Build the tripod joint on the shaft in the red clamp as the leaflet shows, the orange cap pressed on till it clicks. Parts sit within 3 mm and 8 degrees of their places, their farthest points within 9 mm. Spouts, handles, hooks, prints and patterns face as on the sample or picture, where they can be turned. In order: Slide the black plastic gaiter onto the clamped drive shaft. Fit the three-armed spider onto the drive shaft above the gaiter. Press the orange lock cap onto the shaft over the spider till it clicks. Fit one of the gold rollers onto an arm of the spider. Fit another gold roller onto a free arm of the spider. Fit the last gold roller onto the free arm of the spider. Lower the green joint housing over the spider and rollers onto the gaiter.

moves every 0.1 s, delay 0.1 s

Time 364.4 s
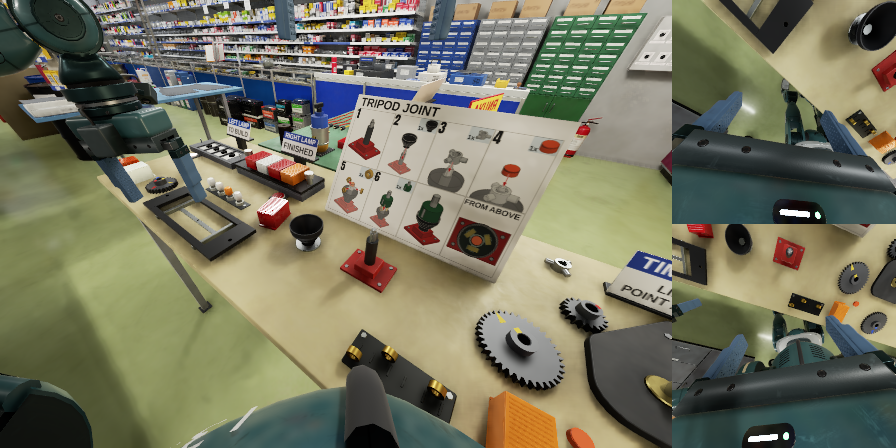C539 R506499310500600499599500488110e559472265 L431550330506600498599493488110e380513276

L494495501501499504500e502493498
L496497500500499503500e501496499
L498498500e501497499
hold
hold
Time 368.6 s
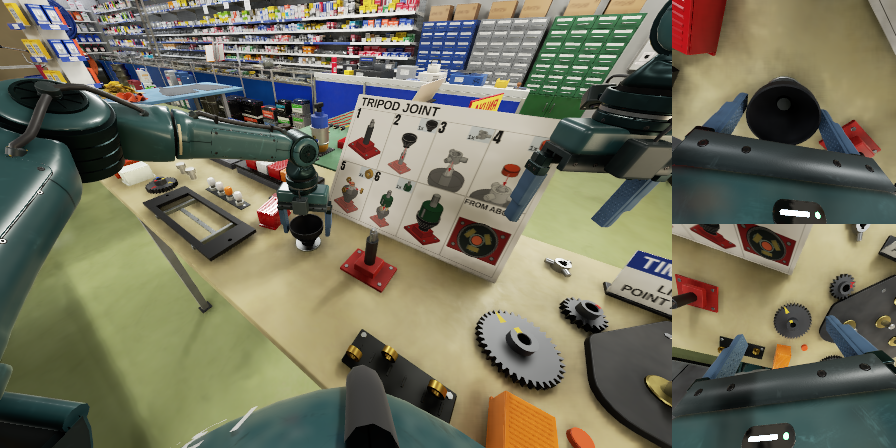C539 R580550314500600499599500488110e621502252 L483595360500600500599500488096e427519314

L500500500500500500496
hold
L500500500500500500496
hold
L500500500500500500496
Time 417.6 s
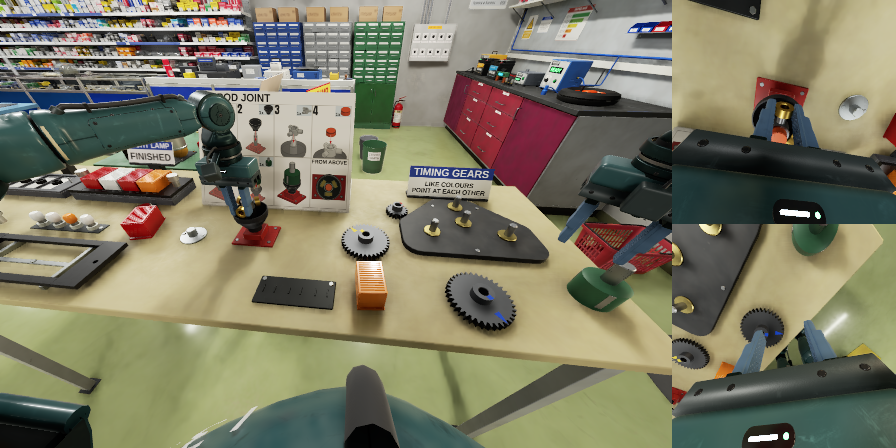C539 R599563311501600500569499427054e631522245 L446579358500600499401500511024e397524302

L500500506
L500500505
hold
hold
L500500500
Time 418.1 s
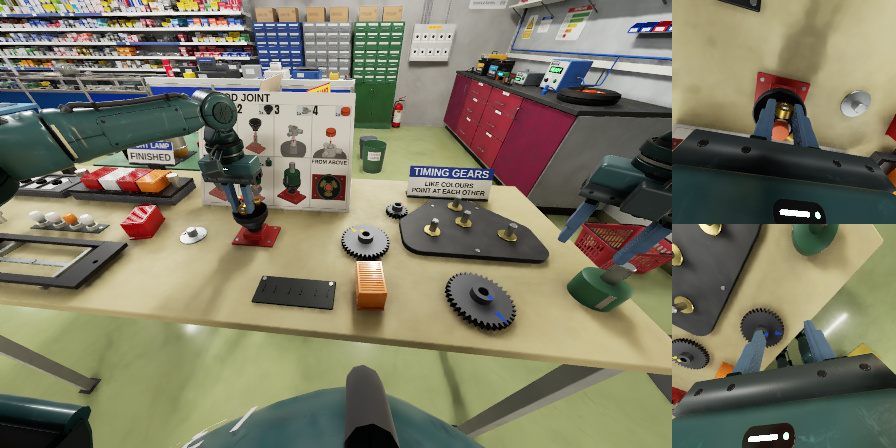C539 R599563311501600500569499427054e631522245 L446578361500600499401500511024e399524303

L500500500500500500511
hold
hold
hold
R500500500500500500489
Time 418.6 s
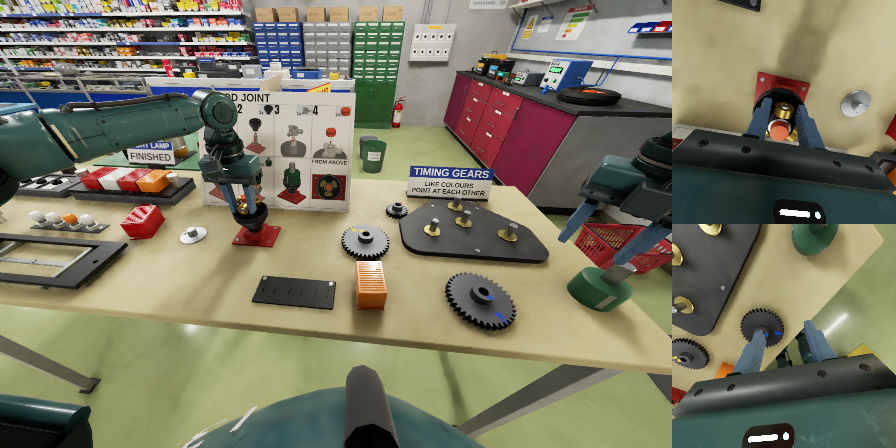C539 R599563311501600500569499427054e631522245 L446578361500600499401500511035e399525303

R508501501500498500500 L500490500
R521503504500495500500 L500474500
R537508506500492500500 L501465500
R550513508500489500500 L501465500e505485499
R556517509500487500500 L500476500e504487499
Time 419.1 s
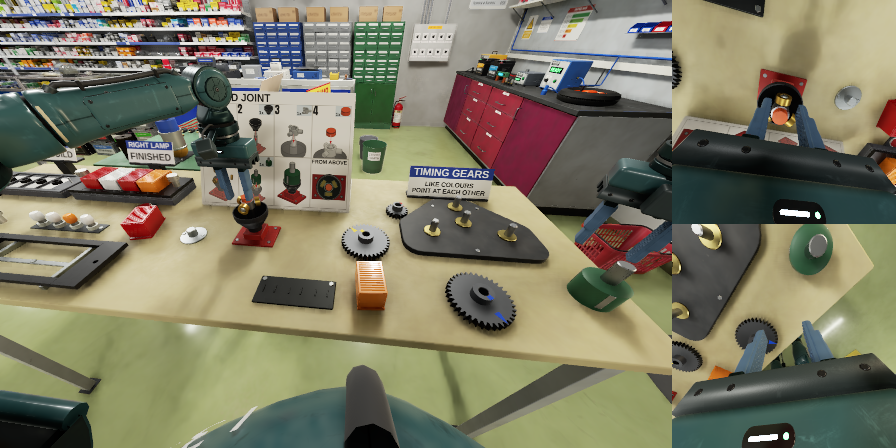C539 R611566313500600500575500434046e632524243 L446568361500600499401500511035e400522303

R557518510500487500500 L500489500
R547515508500489499500
R536510506500492499500
R521504504501495499500
hold
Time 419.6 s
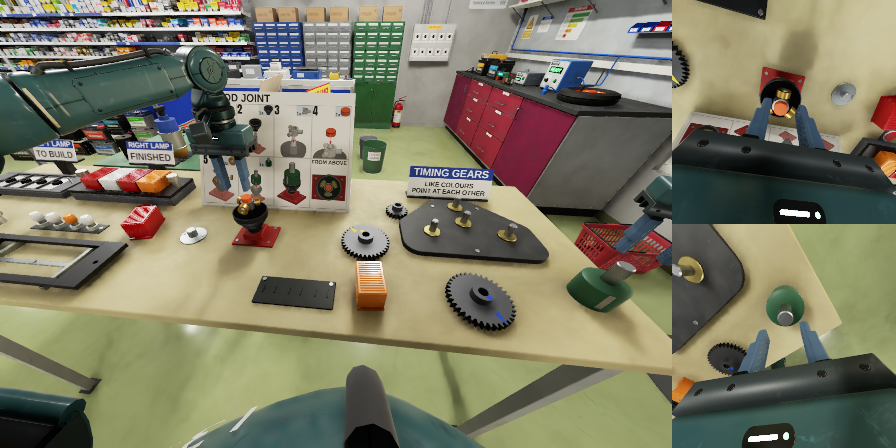C539 R635573317499600500586500449043e632528243 L446563361500600499401500511035e401518302

R501500500
hold
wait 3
R499500501
hold
hold
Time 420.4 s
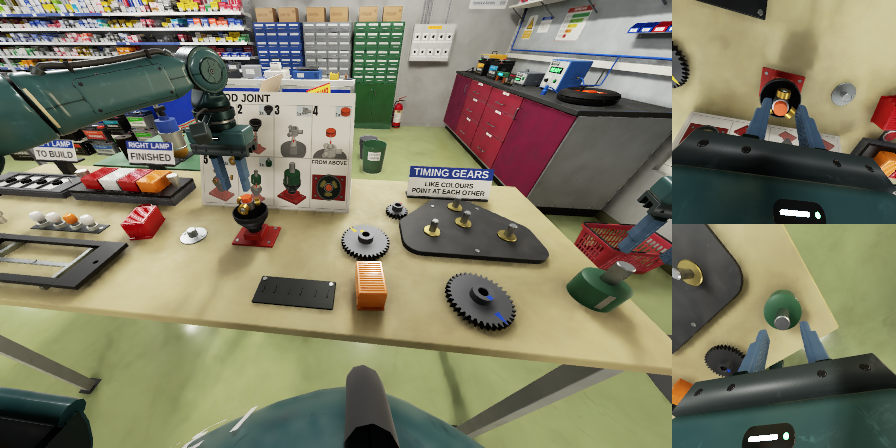C539 R636573317500600500587500450043e632528243 L446563361500600499401500511035e401518303

R500502500
R499513499500499500500
R498524499499497500500
R498528500
R499526500e501504497
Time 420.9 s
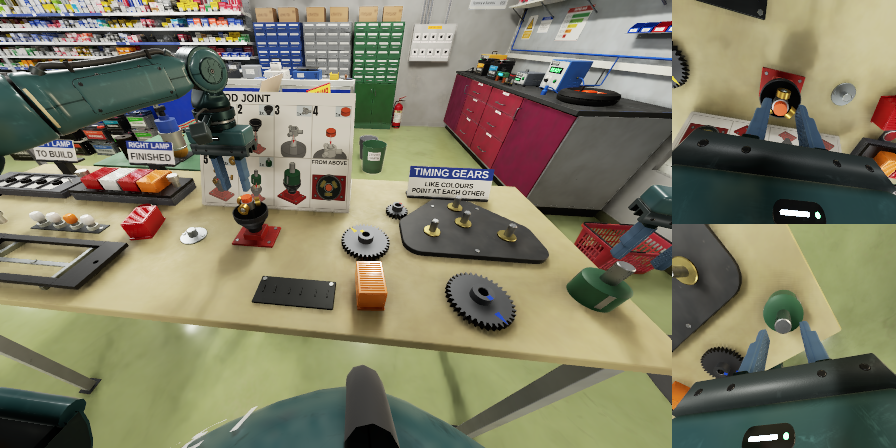C539 R635578317500600500588500452043e633530243 L446563361500600499401500511035e401518303

R500524500e500501498
R500520500
R500512500
hold
hold
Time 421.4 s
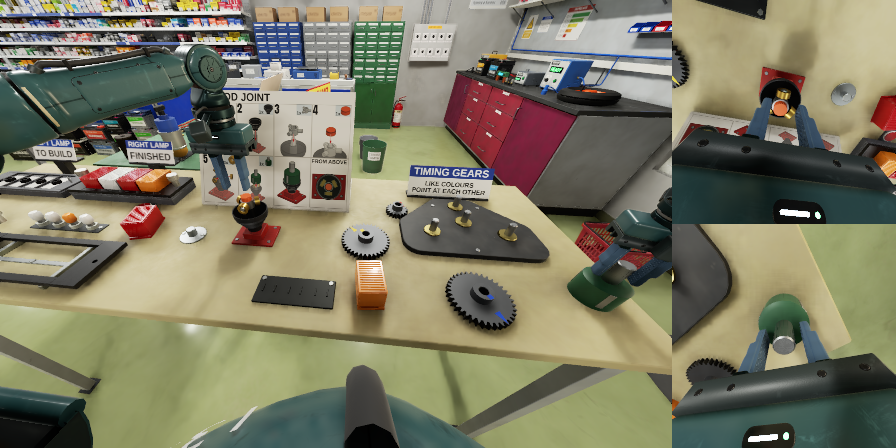C539 R635589317500600499588499452043e633530242 L446563361500600499401500511035e401518302

R500500500501500501475
hold
R500500500500500500500
hold
hold
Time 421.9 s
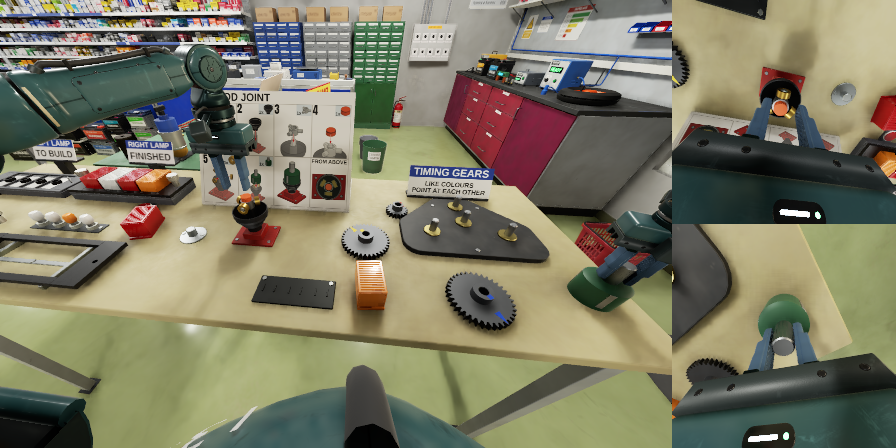C539 R635589317499600500588501452026e633531242 L446563361500600499401500511035e401518303

hold
R500499500500500500492
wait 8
R500483500 L498500500500491500500
R500466500 L497500500500480500500
R499446501 L494500499500470500500
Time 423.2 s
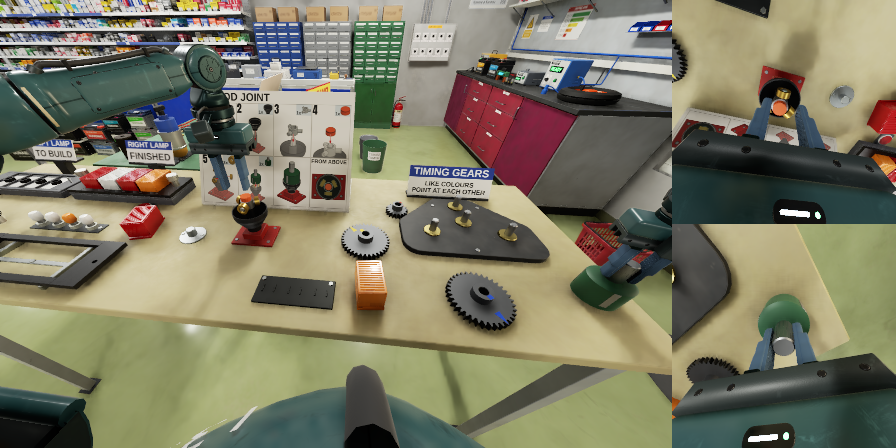C539 R635588317500600499588500452025e633530242 L446563361500600499400500506035e401518302

R499433500 L492500499501464500500e495497496
R499430500 L492500499501460500500e496494496
R499434500 L492500499500458500500e496496496
R499448500 L492500499500458500500e497497497
R499463500 L492500500500459501500
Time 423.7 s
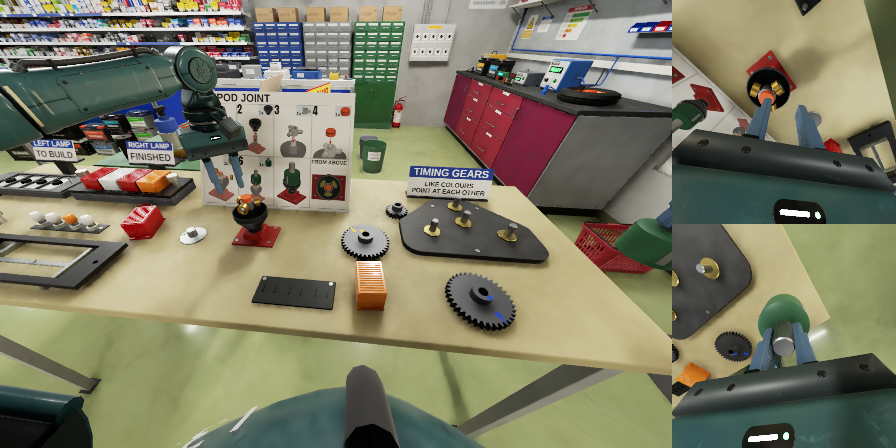C539 R635554317500600500588500452025e630522245 L442563361501600499422500437035e398517300

R500479500 L492500500500458501500
L492500500500458500500
L492500500500458500500e497496496
L492500499500458500500
L492500499500458500500
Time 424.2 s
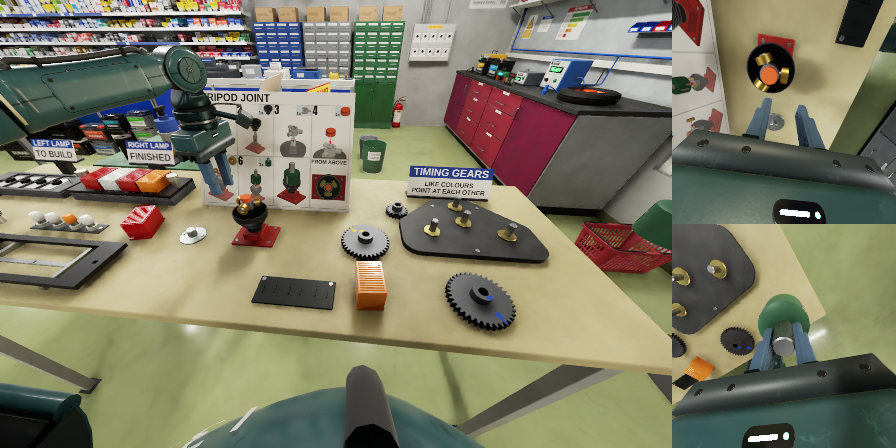C539 R635547317500600500588500452025e629518247 L439563361501600499481500402035e397516299

R499497499 L492500499500458501500
L493500500500459501500e498496496
L493500500500462500500e498495496
L494499499501470500500
L496500499500479500500
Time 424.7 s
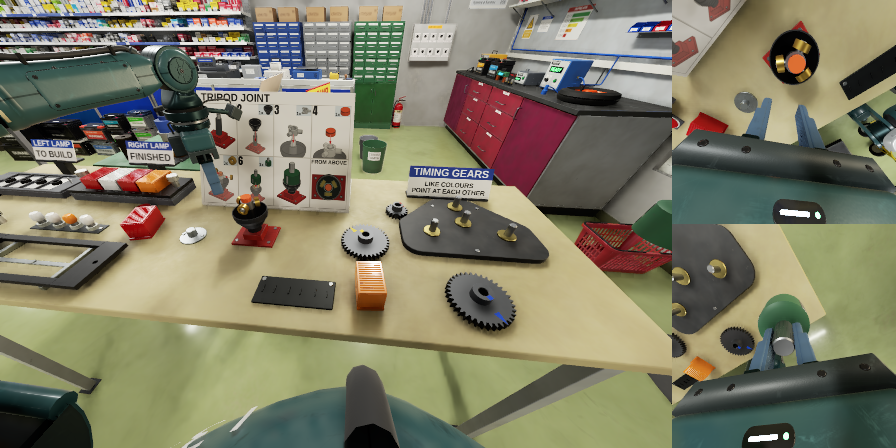C539 R635547317500600500588500452025e629519247 L435563361501600500558500419035e395515297

L498500500500489500500
hold
hold
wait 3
R499498499 L499500499
R498498499
